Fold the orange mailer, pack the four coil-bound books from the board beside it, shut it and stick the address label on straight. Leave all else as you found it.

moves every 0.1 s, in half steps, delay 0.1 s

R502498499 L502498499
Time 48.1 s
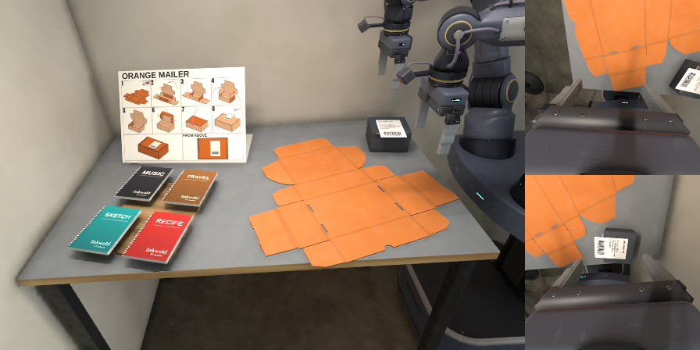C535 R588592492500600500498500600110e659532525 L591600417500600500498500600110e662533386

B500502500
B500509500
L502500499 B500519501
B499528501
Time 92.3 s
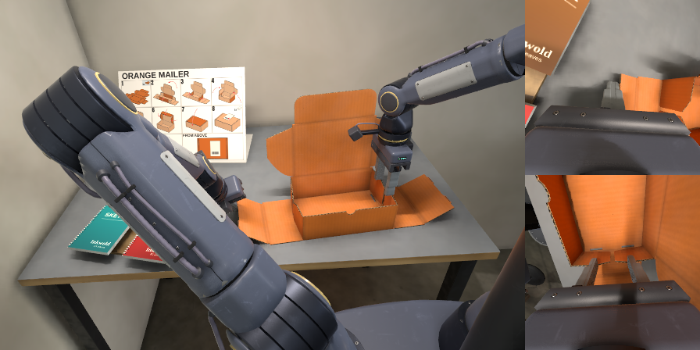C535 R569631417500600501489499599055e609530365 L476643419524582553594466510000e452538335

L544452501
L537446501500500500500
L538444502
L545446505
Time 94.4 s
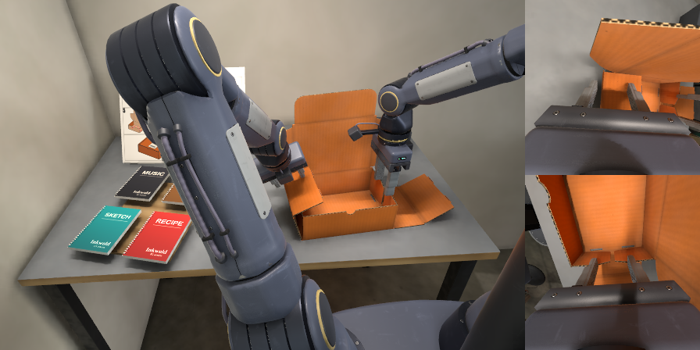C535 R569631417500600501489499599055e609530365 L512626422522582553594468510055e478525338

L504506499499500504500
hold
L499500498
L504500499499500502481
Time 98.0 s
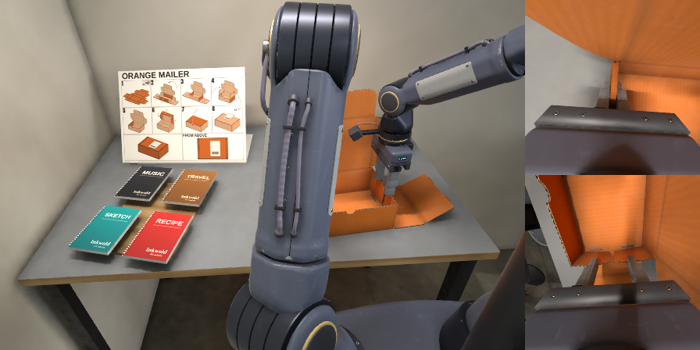C535 R569631417500600501489499599054e609530365 L513643422494586550599500511010e515527349

L506534498498502499503
L506532498499502498497
L506534498
L506532498
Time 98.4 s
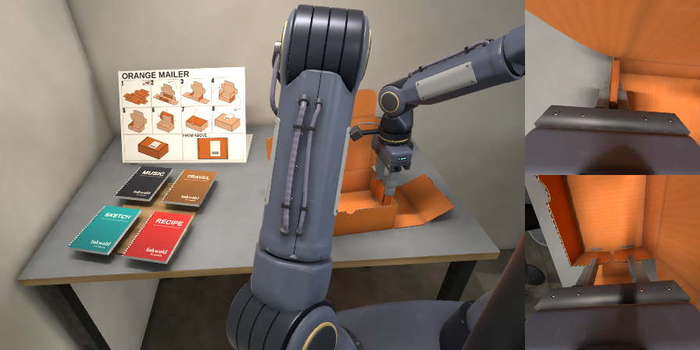C535 R569631417500600501489499599055e609530365 L513645422494586550599501512010e518529351

L504526499499502498500
L502516501504500499496
L505508503
hold
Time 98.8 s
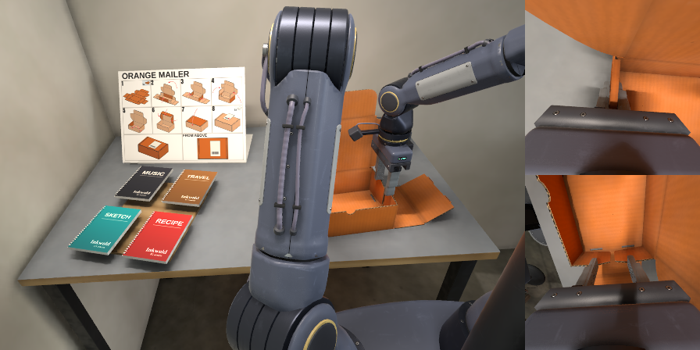C535 R569631417500600501489499599054e609530365 L513646422495588548599500511009e515529352

L505506503506502500497
L505506503506502500506
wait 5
R503502495498500501460
R503488495498500501460
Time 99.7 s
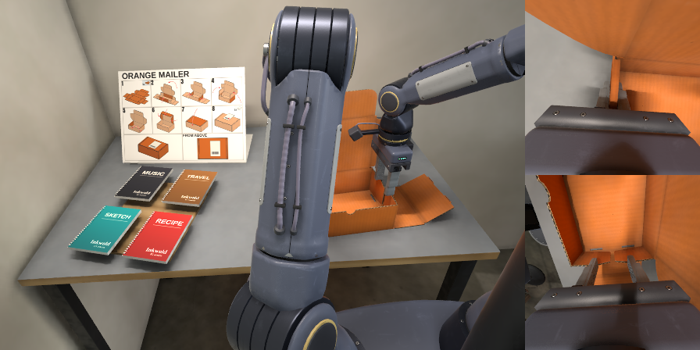C535 R569631417500600501489499599054e609530365 L513646422494588548599500511010e515529351

R501464496500500500460
R501446498500502500460
R512460499501516504460
R525482502502530506460
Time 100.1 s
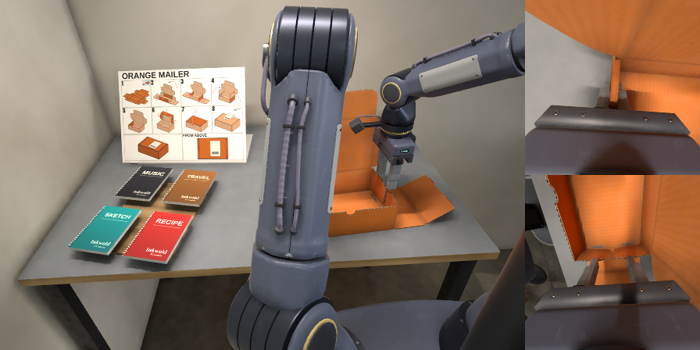C535 R570625417500600500490500599045e611528362 L514646422495588548599500510010e515529351

R536494503504536507470
R536496503504538507500
R535496501504538507500
R533496502504538507500
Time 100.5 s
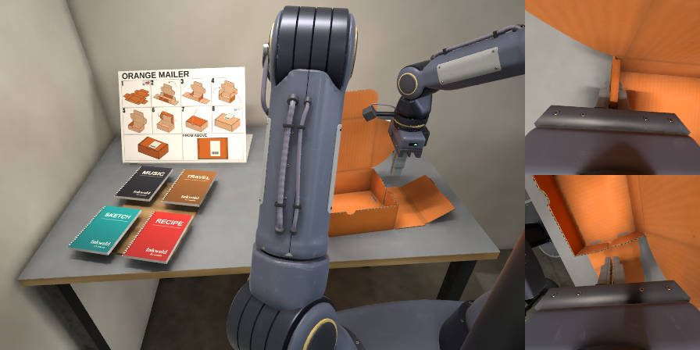C535 R576622418495600503513498599000e615526358 L514646422495587548599500510010e515529351

R536494503504538509500
R536494503503538510500
R534494504502538508500
R534498504504538507500
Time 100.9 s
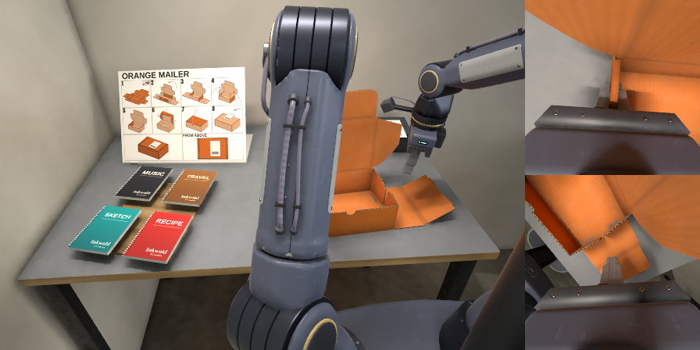C535 R583621418490599507539497592000e619525353 L514646422495587548599500510010e515529351

R534500504504538507500 L502508501
R535502507506538509500
R532506510507536511500
R532508512507536513500
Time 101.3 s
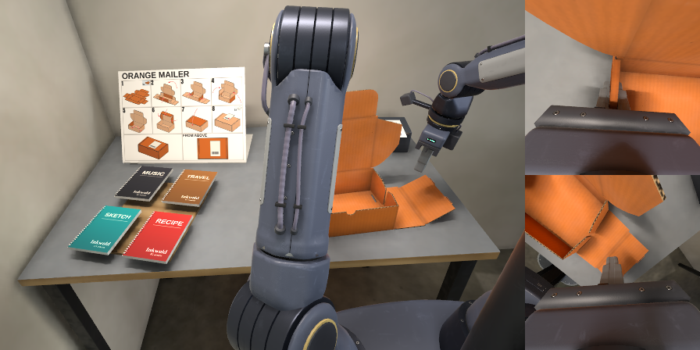C535 R590621420487598513563498577000e622524349 L514646422495587548599500510010e515529351

R531512515507534513500
R531516517509534512500
R532520519512534513500
R532522519512536513500
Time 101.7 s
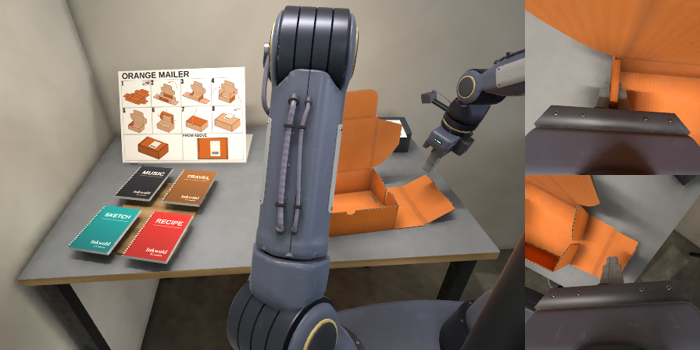C535 R597624423483596522581500559000e624524347 L514646422495587548599500510010e515529351

R532522521512536513500
R530520521512534513500
R530520521512534513500
R532524521512534515500
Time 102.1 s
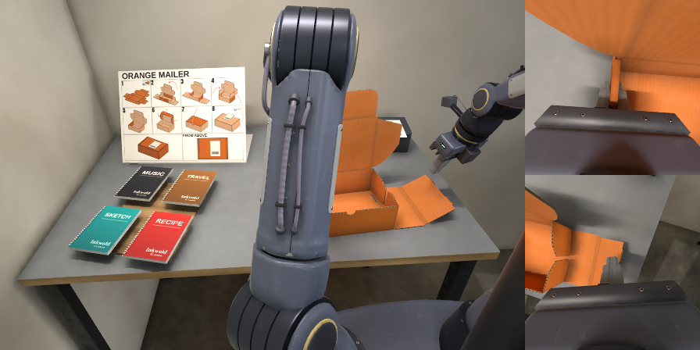C535 R604629428481591536594506534000e626525349 L514646422495587548599500510010e515529351

R530530519510532516500
R529538517508530516500
R520550511506522517500
R505558505503510518500
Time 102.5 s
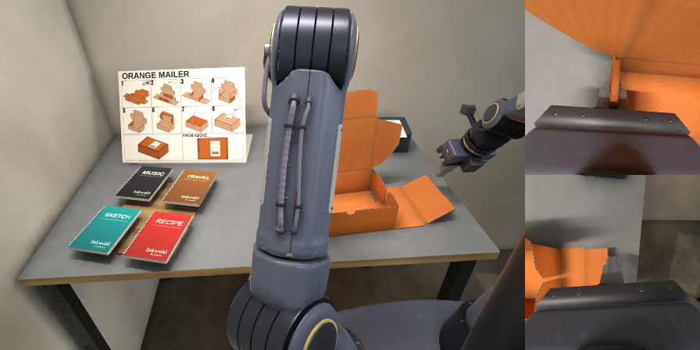C535 R610635432480587546598514515000e629527352 L514646422495587548599500510010e515529351

R481544497498504525500
R459518494497500530500
R449492493498500523500
R449478493
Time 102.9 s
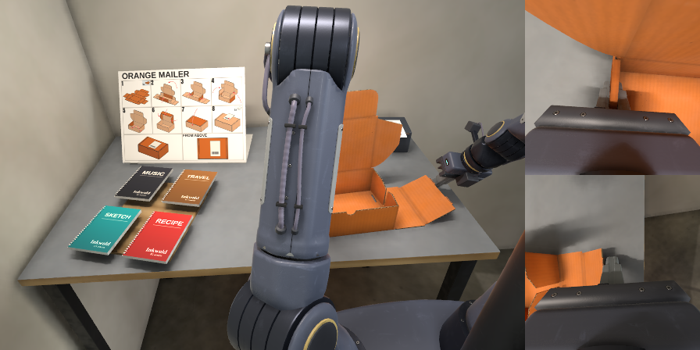C535 R607644432468583547595531510000e640535357 L514646422495587548599500510010e515529351

R450462492
R457454493
R461446494
R464442495 L502508501504500499500
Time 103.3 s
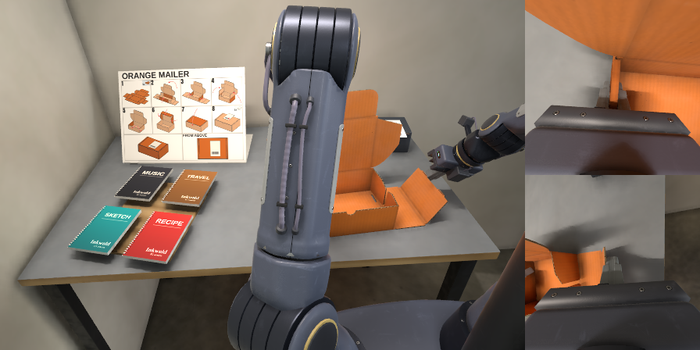C535 R599637431464581546593535510000e637532354 L514646422495587548599500510010e515529351

R455446493
R453452494
R465468495
hold
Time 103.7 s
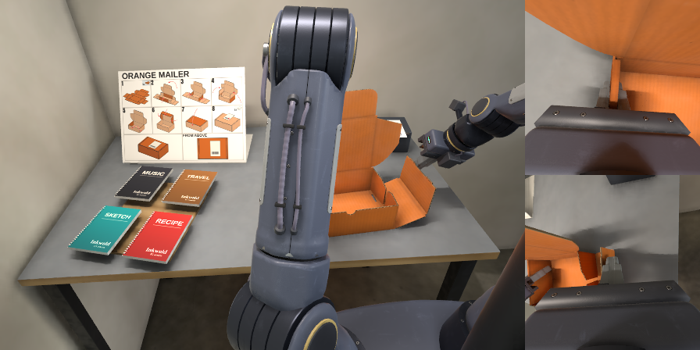C535 R590625430465581546593535510000e629526348 L514646422495587548599500510010e515529351

hold
hold
R497494497500498500540
R492490494500498500540
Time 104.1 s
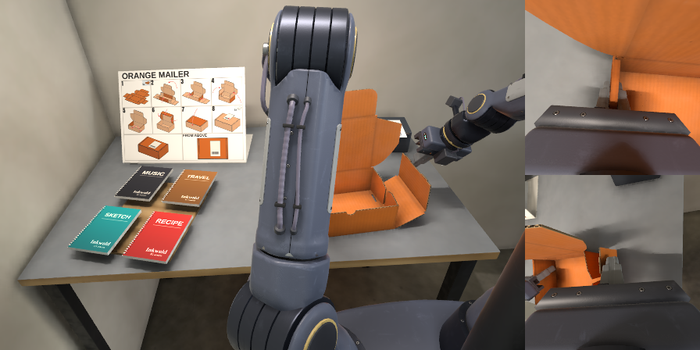C535 R589625430465581546593535510000e629526347 L514646422495587548599500510010e515529351

R469484494502500499540
R444484492500500500540
R427488490500500500540
R427498488500500500540
